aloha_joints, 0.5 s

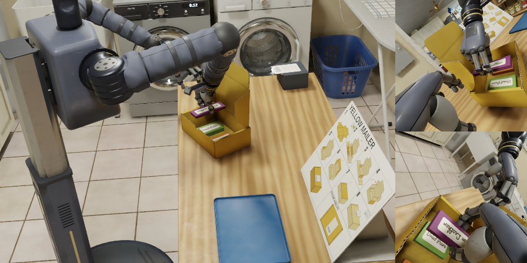R joints 100 10 -137 92 -68 7 150, 506 42 113, 20 0 -98, 1 100 0, 40, tips 15 17 124, 24 72 125, 6 72 125, -10 43 56, -22 42 51. L joints 81 62 -113 101 -26 13 98, 526 190 144, 19 -31 -93, -51 78 -36, 73, tips 15 -3 124, 24 -90 126, 6 -91 125, -10 -40 66, -21 -39 60. Torso joints 757. Base. Camera -311 -1394 1084, 40 74 -55, 86 -51 -7
[1.417, 1.081, -1.974, 1.763, -0.458, 0.224, 1.713, 0.76, 0.015, -0.003, 0.124, 0.024, -0.090, 0.126, 0.006, -0.091, 0.125, -0.010, -0.040, 0.066, -0.021, -0.039, 0.060, 1.753, 0.180, -2.389, 1.612, -1.192, 0.120, 2.620, 0.42, 0.015, 0.017, 0.124, 0.024, 0.072, 0.125, 0.006, 0.072, 0.125, -0.010, 0.043, 0.056, -0.022, 0.042, 0.051, 0.757, 0.000, 0.000, 0.000]

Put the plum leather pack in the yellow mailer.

[1.417, 1.080, -1.975, 1.763, -0.459, 0.224, 1.713, 0.76, 0.015, -0.003, 0.125, 0.024, -0.091, 0.125, 0.006, -0.091, 0.125, -0.010, -0.040, 0.065, -0.021, -0.039, 0.059, 1.678, 0.165, -2.398, 1.552, -1.199, 0.097, 2.584, 0.26, 0.017, 0.035, 0.121, 0.023, 0.064, 0.123, 0.006, 0.065, 0.123, -0.010, 0.043, 0.056, -0.021, 0.042, 0.051, 0.757, 0.000, 0.000, 0.000]
